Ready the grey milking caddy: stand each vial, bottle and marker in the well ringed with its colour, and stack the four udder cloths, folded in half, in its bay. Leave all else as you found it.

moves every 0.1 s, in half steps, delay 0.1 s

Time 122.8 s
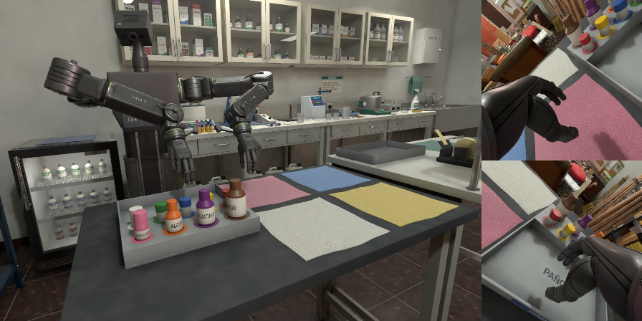C513 R456559447500600501543501410047t512510605i520570605m505569605r491534556l482533550e379485445 L502560470500600500457500590048t512491604i520431605m505431605r492466556l482467550e522488556

hold
hold
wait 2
R496500500 L496498500
R494500499
hold
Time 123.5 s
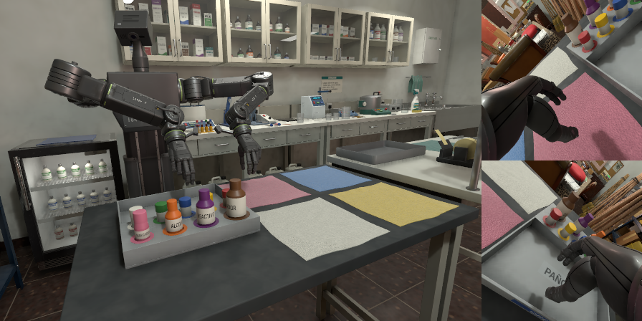C513 R456560447500600501543500410047t512510605i520570605m505569605r491534556l482533550e380485445 L502560470500600500457500590048t512491604i520431605m505431605r492466556l482467550e522489556

R496498500 L496498500
hold
hold
hold
B500503500
B500513500
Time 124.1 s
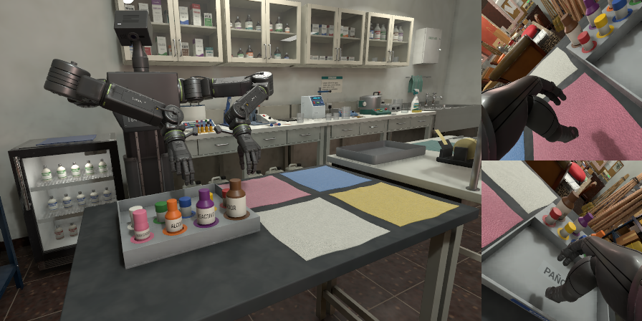C513 R456560447500600501543501410047t512510605i520570605m505569605r491534556l482533550e379485445 L502560470500600500457500590048t512491604i520431605m505431605r492466556l482467550e522489555

B500527500
B499540501
B499548501
B500551501
B500550500
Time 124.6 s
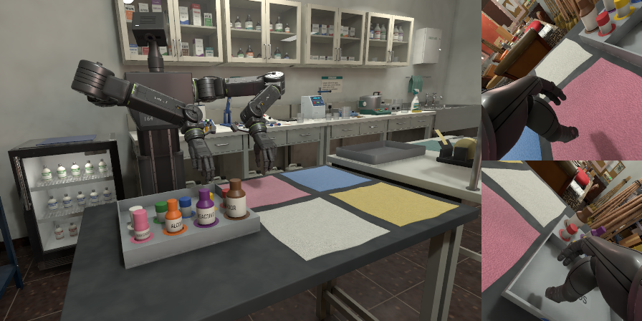C513 R473560456500600501543500410047t512510605i520570605m505569605r491534556l482533550e394485452 L519560478500600499457500590048t512491604i520431605m505431605r492466556l482467550e536489563

B499544500
B499534500
B500521501
B500509501
R493500497500500500500
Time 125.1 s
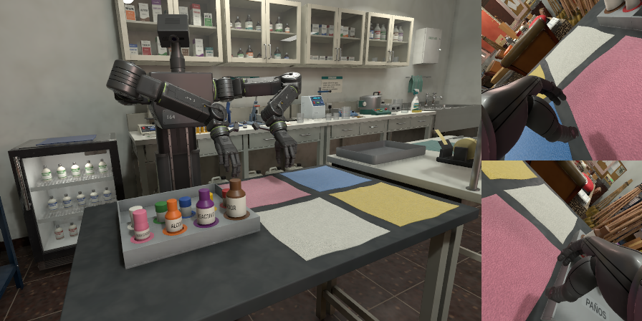C513 R490560464500600500543500410047t512510605i520570605m505569605r491534556l482533550e412485461 L536560487499600499457500590048t512491604i520431605m505431605r492466556l482467550e555489572

hold
hold
R502498505
hold
hold
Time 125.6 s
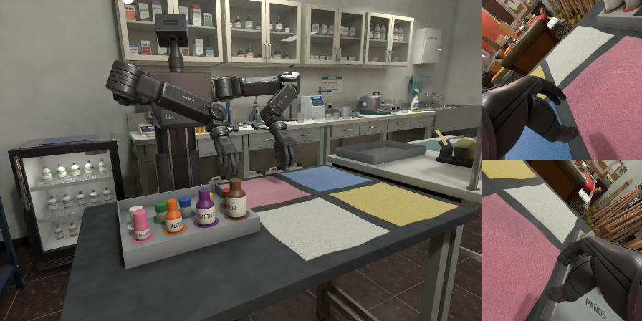C513 R489560464500600500543501410047t512510605i520570605m505569605r491534556l482533550e413485461 L536560487500600500457500590048t512491604i520431605m505431605r492466556l482467550e555489572

hold
hold
hold
hold
R499504502 L497504501
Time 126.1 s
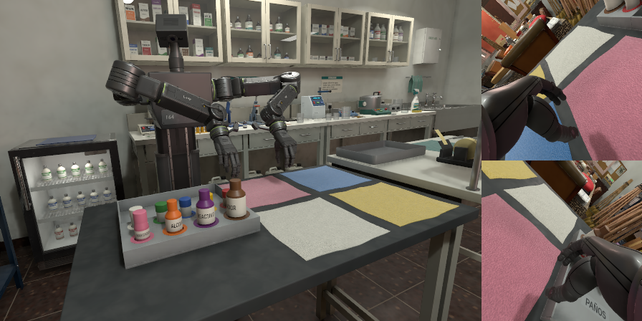C513 R489560464500600500543501410047t512510605i520570605m505569605r491534556l482533550e413485461 L535560487500600500457500590048t512491604i520431605m505431605r492466556l482467550e555489572

R497512501 L496510500
R498522504 L496520500
R498528504498500499500 L496528498
R500538504 L496538498498500499500
R500544504498502499500 L496544498
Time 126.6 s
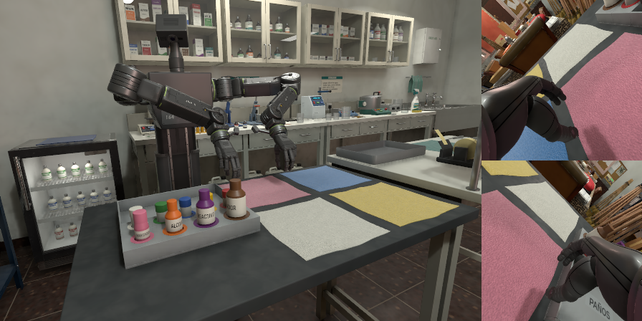C513 R489564464500600500543500410047t512510605i520570605m505569605r491534556l482533550e414488461 L535564486500600500457500590048t512491604i520431605m505431605r492466556l482467550e555490571

R500548504 L496548498498502499500
R500548504499502497500e515530506 L496546498e500516489
R499542506 L496542500e497516481
R500534504496500498500 L496534500
R498526504498500499500 L496524500499500497500
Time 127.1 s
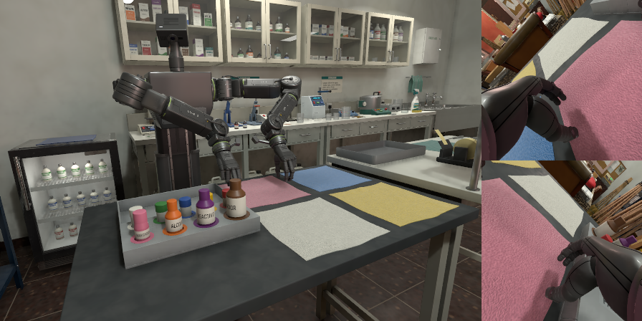C513 R490574465500600499542499409047t512510605i520570605m505569605r491534556l482533550e416494462 L535574486500600499458501591048t512491604i520431605m505431605r492466556l482467550e555494568

R499518502498500499500 L496516500
hold
hold
L497500501
hold
hold
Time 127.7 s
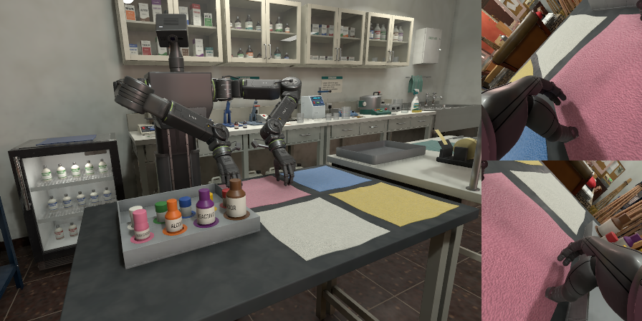C513 R490577465501600498542498409047t512510605i520570605m505569605r491534556l482533550e417497463 L535577486501600498458502591048t512491604i520431605m505431605r492466556l482467550e555496566

R497500501
R497502501 L497502501
R497504501 L497504501
R497504501 L498506499
R497504501 L498506499
R497504501 L497506501
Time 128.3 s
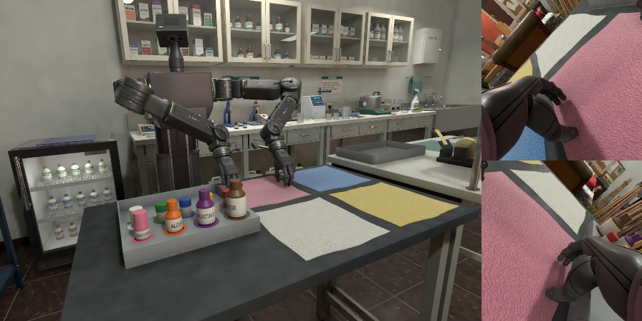C513 R490578465501600498542498409047t512510605i520570605m505569605r491534556l482533550e417497463 L535578486501600498458502591048t512491604i520431605m505431605r492466556l482467550e555496566

R497506501 L497504501
L497504501
R497506501 L497504501
R497506501 L497506501
Rt501499500
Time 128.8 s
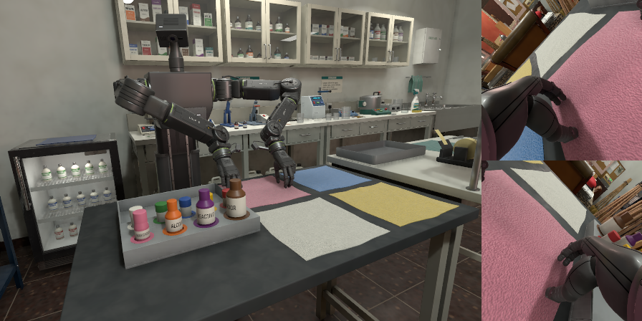C513 R490579465501600498542498409047t512510605i520570605m505570605r491534556l482533550e418498463 L535579486501600498458502591048t512491604i520431605m505431605r492466556l482467550e555497566

hold
Lt501500500
Rt501498500 L499506502
hold
Lm500499500
Rt501498500
hold
L499504502500500500500t502500501
R497504501502500501500
Rt501500501 Lt501499500
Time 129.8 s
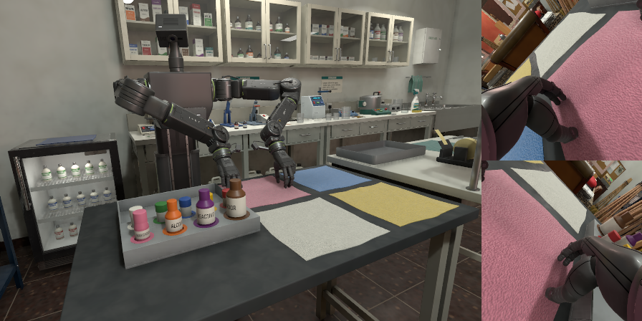C513 R490579465501600498543498410047t512509604i520570605m505570605r491534556l482533550e418498463 L535579486501600499458501591048t512491604i520431605m505430605r492466556l482467550e555497565

Rt501507500i500497500m500497500r500500499 L497504501500500500500t501492500i499504500m500503500r500500499l500500499
Rt501513499i500494500m500494499r500500497l501500498 Lt501484498i499508499m500507499r500500497l500500498
Rt501518497i499491499m500491498 Lt502477496i499511499m500511498l501500498
Rt502521496i499491499m500489498 Lt502475495i499510499m500512498l501500498
Ri499492499m500492499r500500498l501500498 L501504498t502483496i500507499r500500498l501500498
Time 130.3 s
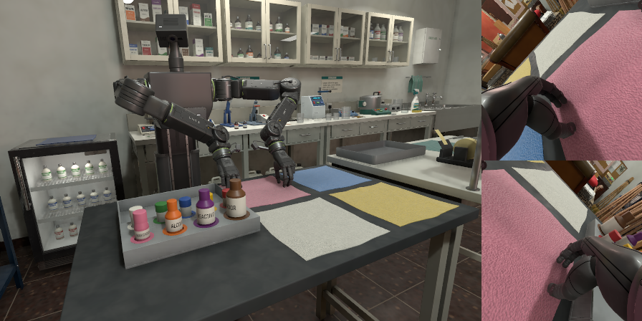C513 R490579465500600499543499410031t513520603i520564605m505563604r491534553l482533548e418498463 L534579486500600499458501591026t513478603i519439605m505439604r492466553l482467548e555497565

Rt500505499r500500498 Lt500496500m500504500r500500498
R497504503t499498502i500495500m500498501r500500498l500500498 Lt499520504i501491501m500491502r500500502l500500501
R497498503500500500500t499495502i500496500m500500501r500500498l500500498 L497498503i501488502r500500502l500501502
Rt500497502m500499501r500500498 L497498501i501487501
Rt500500501i500495499r500501498l500501499 Lt499513501i501491501m500494501r500500502l500500502
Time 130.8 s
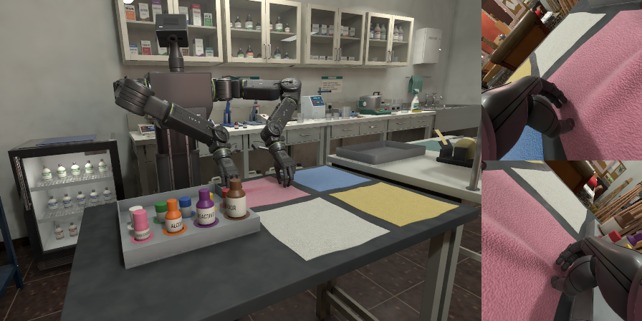C513 R490579465501600499543499410019t513527603i520560605m505557604r492534550l482533545e418498463 L535579485500600499458501591032t513480604i520435605m505436605r492467554l482468548e555497565

Rt500501500i500496500m500498500 Lt499510501
Rt500502500i500497500m500497500 Lt499510501i500502500
Ri500498500m500498500r500501499 Lt499509500i499505499
Rt500501500r500501500
Ri500499500r500500501
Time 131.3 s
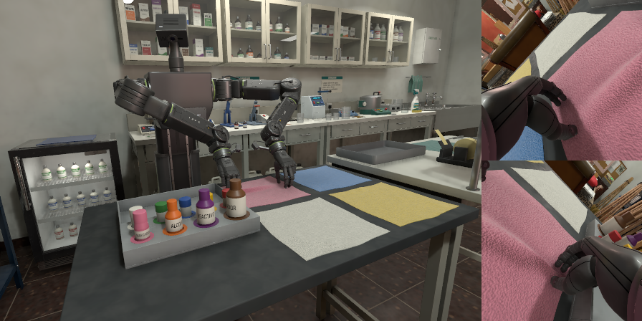C513 R490579465500600499543499410014t513528604i519555605m505554605r492535549l482534545e417498463 L535579485500600499458501591043t512488605i520432605m505433605r492467555l482467550e555497565

Rt500499500r500500502l500500501 Lt500505500
R498500499t500506498i500496499m500496499r500500502l500500502
R498502499t502518493i499490497m500491496l500500501 Lt500501500
Rt504529485i498485494m499485493r500500499 L497504501
R497502501t504526486i498486495m499487494r500500498l500501498 Lt501500500m500500501
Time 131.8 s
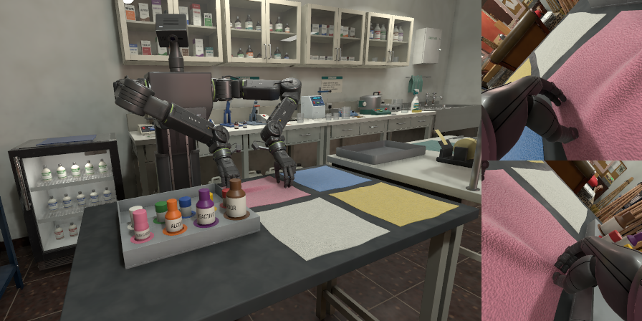C513 R490579465500600499543499410000t514536601i519548603m505549602r492535551l482534546e417498463 L535579485500600499458501591046t512491604i520433605m505433605r492467555l482467550e555497565

R497504501 Lt501499500
Rt504524486i498487495m500488495r500501498 Lt501498500m500501500
R498504499t504525485i498486494m500487494l500500498 Lt501497500
Ri498485494m500486493r500501498
Rt504526485 L499504502t501496500m500502500
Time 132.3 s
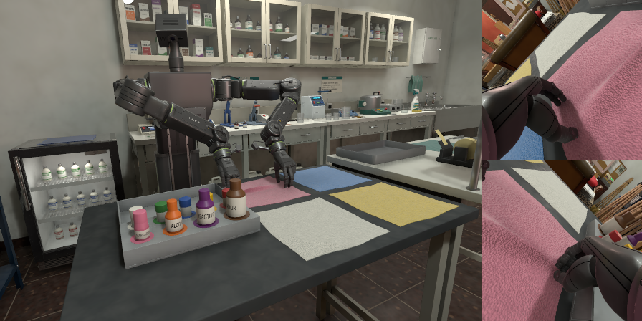C513 R490579465501600499543499410000t514537601i518548604m505548603r492536548l481535543e417498463 L535579485501600499458501591045t512491604i520433605m505432605r492467555l482467550e555497565

hold
Ri499484493m497486493 Lt502495500
R498502499t503527484 Lt502494500
Lm500503500
R498504499m498485493 Lt502493500
Lm500504500
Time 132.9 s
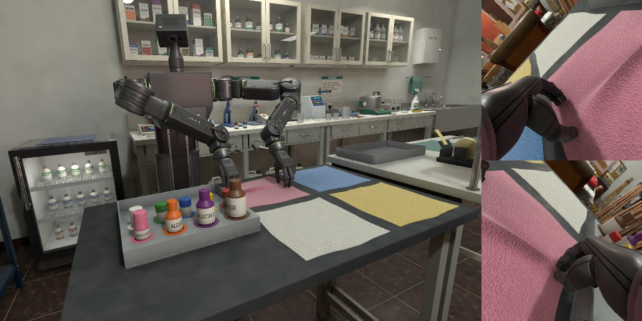C513 R490579465501600499543499410000t514537602i517548604m506548604r492536547l481535543e417498463 L535579485500600499458501591045t512490604i520433605m505432605r492467555l482467550e555497565

Ri499483493m499485492 Lt502492500
hold
Lm500504500
R497504501t504529483m500485492 Lt501493500
R497502501 Lt501493500
hold
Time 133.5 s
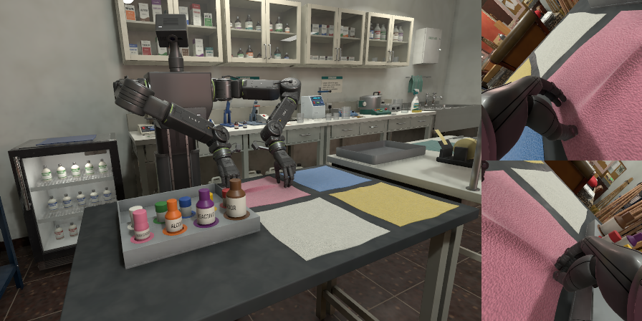C513 R490579465501600499543499410000t514536602i519548605m506547604r492536547l481535543e417498463 L535579485500600499458501591042t513488605i520433605m505434606r492467555l482467550e555497565

R498504499t503529482i497483492 L497504501
Ri497482492 Lt501492500
Rt503530482m496484491
hold
L500504500t502493499
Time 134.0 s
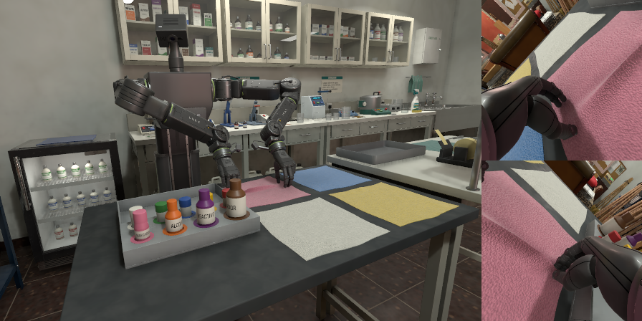C513 R491579465501600499543499410000t515536602i519547605m507547604r492536547l481535543e417498463 L535579485500600499458501591040t512487605i520433605m505435606r492467555l482467550e555497565

hold
R496504500 L500502500m500500499
hold
L500504500t501495499
Lm500499500
Lm500498501
L498502499
Lt501495499
hold
L498504499t500497500
Lm500497500
R496502498 Lt500499500
Lt500501500
R496504498 Lm500497501
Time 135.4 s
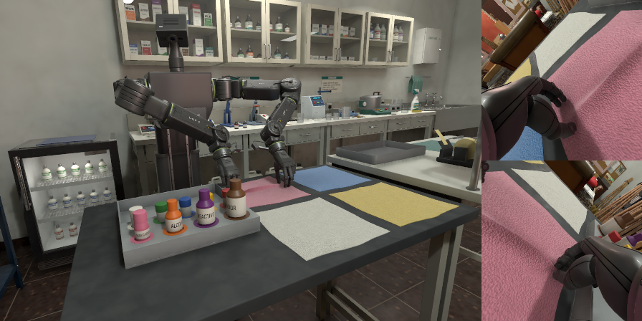C513 R490578465501600499543499410000t514536603i519548605m506547604r492536547l481535543e417498463 L535579485500600499458501591037t513484604i520433605m505434605r492467555l482467550e555497565

hold
Lt500502501
hold
Lt500503501
Lt500504501
hold
Lt500505501
hold
Lt499506500
hold
Lt499507500
L498504504m500500501
hold
Lt499508500
hold
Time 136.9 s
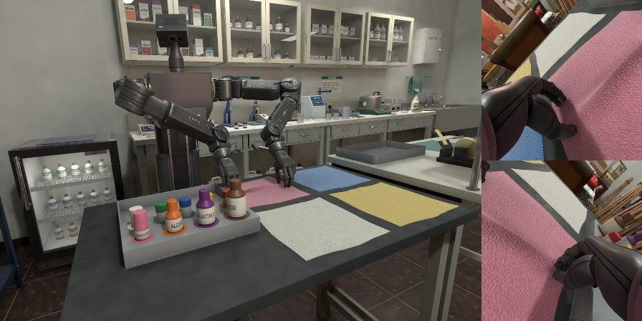C513 R490578465501600499543499410000t514536603i519548605m506547604r492536547l481535543e417498463 L535579485500600499458501591041t512487605i520433605m505433606r492467555l482467550e555497565

Lm499500500
hold
Lt500502500
Lm500501500
Lt501501500
L497498501t501505500i500497501m500497500
Lt501507499i500495500m500494499
L499498502i500496500
L501496498t500503500m500495500
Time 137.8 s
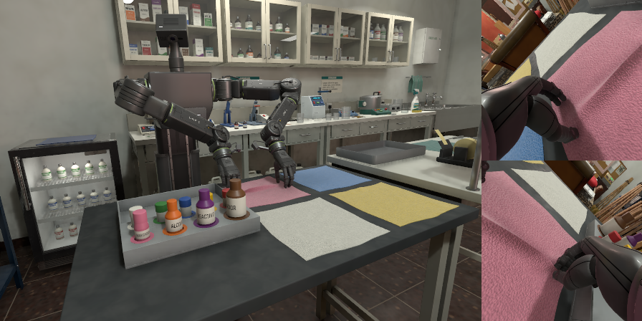C513 R491578465501600499543499410000t514536603i519548605m506547604r492536547l481535543e417498463 L535579485500600499458501591050t513493604i520431605m505431605r492467555l482467550e555497565

L500492496t500498500m500499500
L500492491m500501500
L500496491t500497500i500502500m500502500
L501500494t500496500
L500502496t500488500i500506500m500505500r500499498l500500499
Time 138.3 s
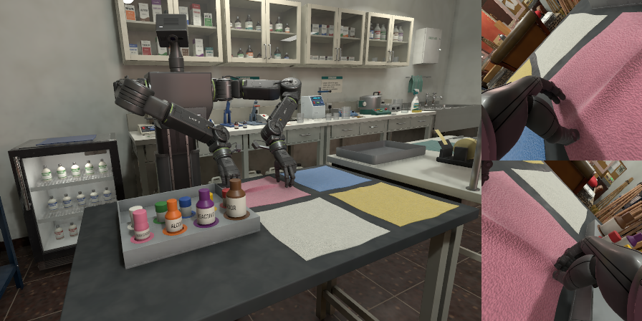C513 R491578465501600499543499410000t514536603i519548605m506547604r492536547l481535543e417498463 L535578484500600499458501591053t513494604i520429605m505428605r492467555l482467550e554497565

Lt500497500i500501500m500501500r500499500l500500501
Lt500501500i500499500m500501500
L497500501r500500501l500500501
L497500501
hold
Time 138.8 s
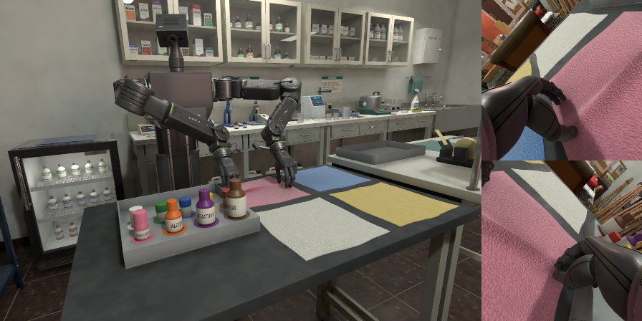C513 R491578465501600499543499410000t514536603i519548605m506547604r492536547l481535543e417498463 L535578484500600499458501591047t513490604i520431605m505430605r492466555l482467551e554497564

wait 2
L498502499
hold
L497504501
L497504501
L497504501
hold
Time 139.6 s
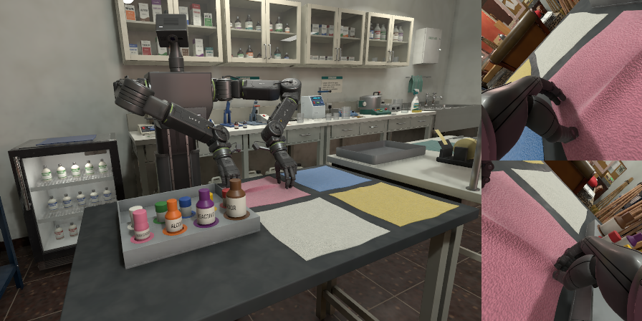C513 R490578465501600499543499410000t514536603i519548605m506547604r492536547l481535543e417498463 L535579484500600499458501591048t513491604i520431605m505430605r492466555l482467551e554497564

hold
Lt500494500i500505500m500505500
hold
Li500505500
Li500505500m500505500
Lt500499500i500505500
Li500505500m500505500
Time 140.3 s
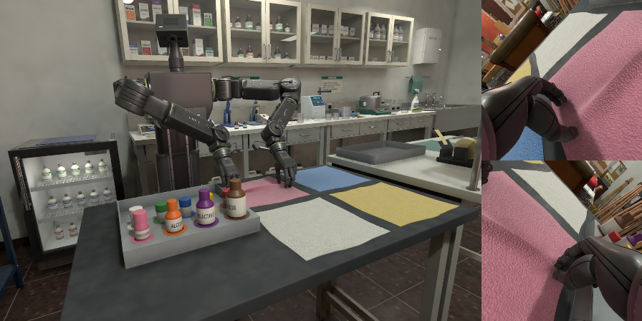C513 R490578465501600499543499410000t514536603i519548605m506547604r492536547l481535543e417498463 L535579484500600499458501591043t512490604i520436605m505433605r492466555l482467551e554497564

Li500505500m500505500
Li500505500
Li500505500m500502500
L497502503i500505500m500501500
Li500505500
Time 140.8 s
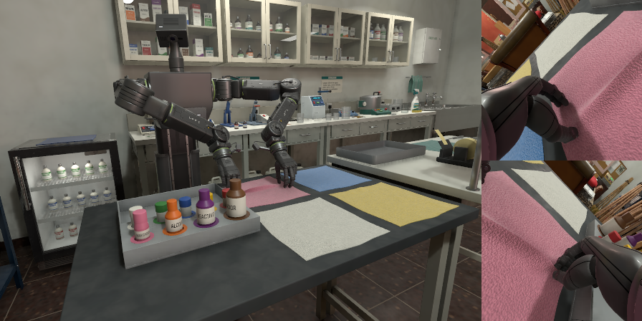C513 R491578465501600499543499410000t514536603i519548605m506547604r492536547l481535543e417498463 L535579483501600499458501591039t512491604i520444605m505435605r492466555l482467551e554497564

L497504501i500505500m500501500
Li500506500
Li500507500
L497504503t500494500i500504498m500503499
Lt501479496i498512495m500510497r500500498l500500498
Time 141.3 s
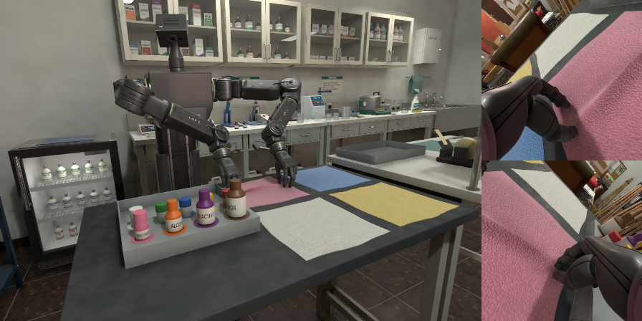C513 R491578465501600499543499410000t514536603i519548605m506547604r492536547l481535543e417498463 L536579483501600498458502591035t512489604i520448607m505435605r492466555l482467551e554497564

Lt503466490i497518492m499517495l501500498
Lt504462486i497518492m499517494r500500497l501500498
Lt503474489i497513495m499513496l501500498
Lt500513506i502493504m501493505r500500502l500500501
R497498501 Lt501510506i503497503m501495506
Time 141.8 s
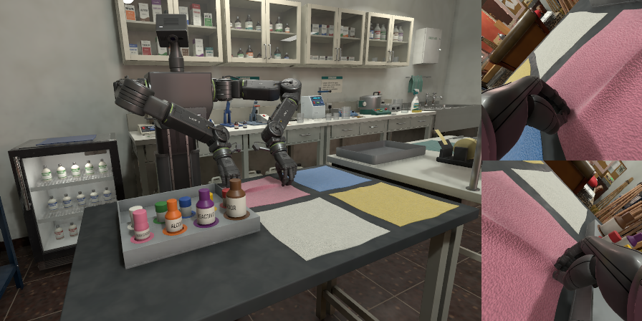C513 R491578465501600499543499410000t514536603i519548605m506547604r492536547l481535543e417498463 L535579484500600499458501591000t511462599i518459603m504454600r492466553l483467548e554497564

Lt501507505i502500502m501498504
R498500499 Lt501499502i501501501l500500501
Ri497481491m498483491 Lt501497501i501503500m500504501
Rt504530481 Lt501495500i500503499m500504500
Lt501502500i500495500m500499500
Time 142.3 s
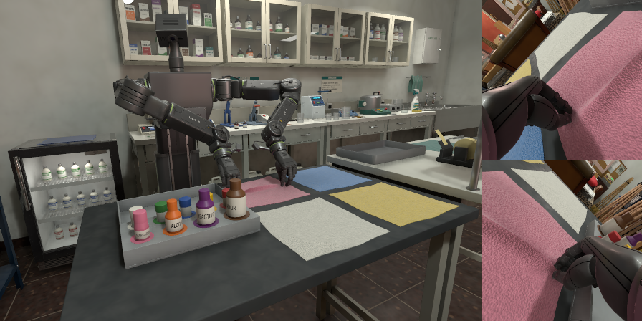C513 R490578465500600499543499410000t514536603i520547605m506547605r492536547l481535543e417498463 L535579484501600499458501591000t512469605i520460605m505451606r492466555l482467550e554497564

Rt503531481m498483490 L497500501t501505499i500487501m500496499
L497494501t502501500i501490502m500499500
L497490501496500498500t502506500i500490500m500495500
L499488502495500498500t501509500i500486499m500492500
Lt500514500i499485499m500486500
